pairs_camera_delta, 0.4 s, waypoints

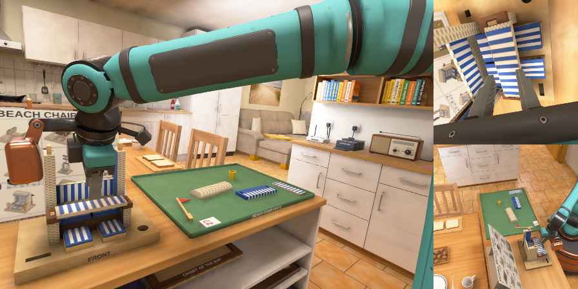R -258 88 484, -30 84 46, 52 54 -65, 30. Base. Camera 1136, 9 -98 -18

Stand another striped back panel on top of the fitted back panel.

position x=+18 y=+31 z=-2 rotation rx=+24.0 ry=-2.3 rz=+18.9 | base forward=+0 left=+0 turn_left=+0.0
